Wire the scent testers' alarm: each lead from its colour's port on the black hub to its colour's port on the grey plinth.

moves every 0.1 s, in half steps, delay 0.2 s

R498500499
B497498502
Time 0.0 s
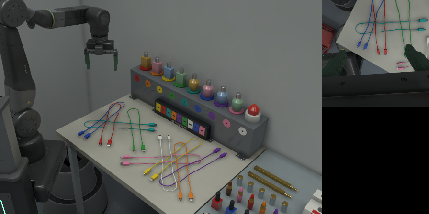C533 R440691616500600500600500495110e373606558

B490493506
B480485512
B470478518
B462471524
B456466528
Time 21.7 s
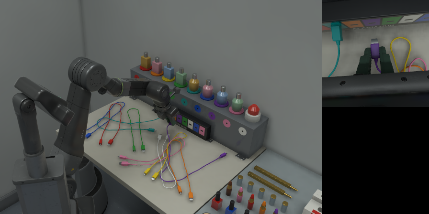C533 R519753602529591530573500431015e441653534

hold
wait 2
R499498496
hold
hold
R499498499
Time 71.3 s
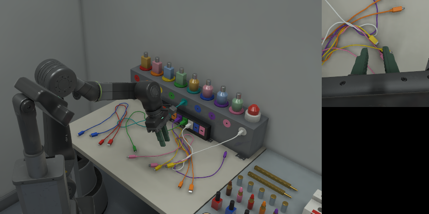C533 R511734541530594482449500414027e421642506

R497506497499564499500
R497506497497564497500
R497506497496564498500
R497506497497564500500
R497506497499564499500
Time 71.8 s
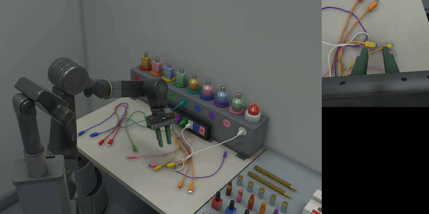C533 R511736540516593466410500457027e429644514

R499506496499564499500
R499506496497564500500
R497508497496564501500
R497510497497562500500
R496510496499562501500
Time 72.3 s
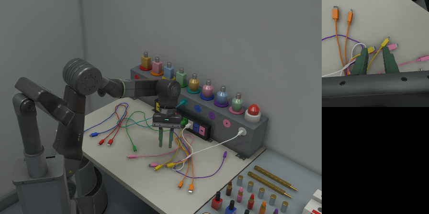C533 R511738539494592461401500515027e439648520

R496514493499562501500
R493534487499552501500
R489558480499538501500
R485574473499520501500
R483580473
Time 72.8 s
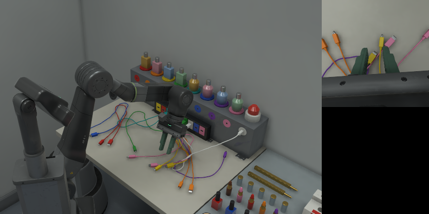C533 R510744537474591468422500563027e448651522

R482562478
R486538485
R493520493
R499510496
R507504493
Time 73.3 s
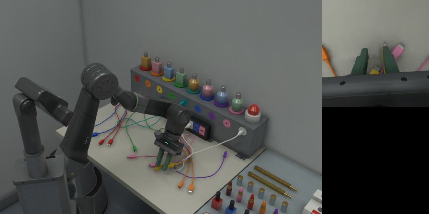C533 R506760532471590469426500567027e452653523

R513502488
R519502482
R519502482
R510502488
R503502494
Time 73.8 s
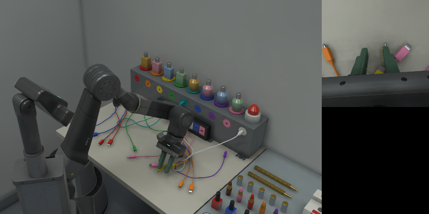C533 R509760529471590469426499567027e454654523

hold
hold
R499500499500490497500
R499496499500478497500
R499492501499460499500
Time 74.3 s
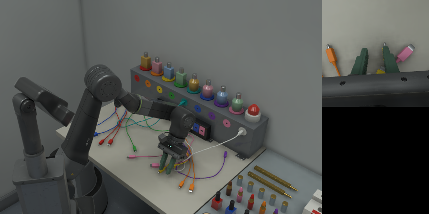C533 R510760528471591469426499567027e455655522

R499490501499444499500
R498488504500438500500
R497488503500436500500
R498490504501436499500
R498492504501438499500
